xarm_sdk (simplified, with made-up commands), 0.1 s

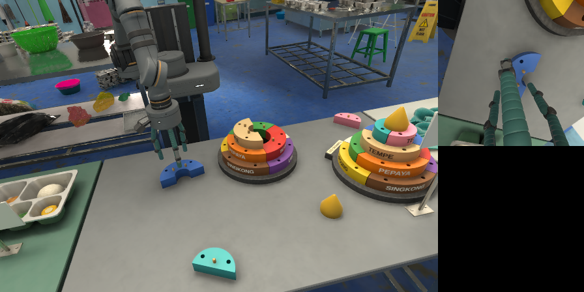R 421 -32 71, 0 0 -100, 28 96 0, 87. Base. Camera 1134 49 582, -81 9 -57, 18 98 -10
arm.set_servo_cartesian([421.1, -32.4, 70.8, -180.0, -0.2, 163.8])
arm.set_gripper_position(576)
base.move(0.0, 0.0, 0.0)

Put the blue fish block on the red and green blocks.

arm.set_servo_cartesian([422.2, -30.7, 55.8, -180.0, -0.2, 163.8])
base.move(0.0, -0.1, 0.0)
